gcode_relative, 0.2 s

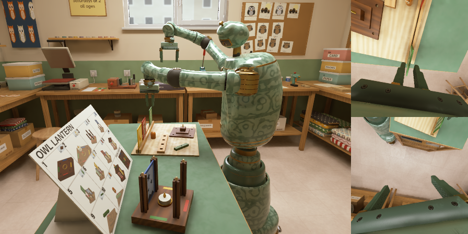R 505 -341 396, 1 2 -100, 82 57 2, 110. L 584 -40 154, 0 0 -100, 100 5 0, 22. Base. Camera 289 1186 481, 11 -94 -31, -99 -11 0

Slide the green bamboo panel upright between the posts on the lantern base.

T2 G91 G1 X-0.1 Y0.2 Z-3.8
